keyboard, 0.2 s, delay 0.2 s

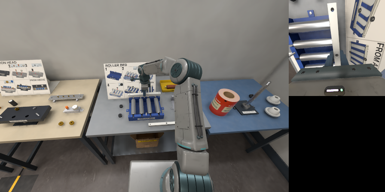R -1 629 648, 0 100 1, -7 -1 100, 19. Base. Camera 726, 0 71 70, 100 0 0

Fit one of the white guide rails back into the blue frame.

> f1 x19
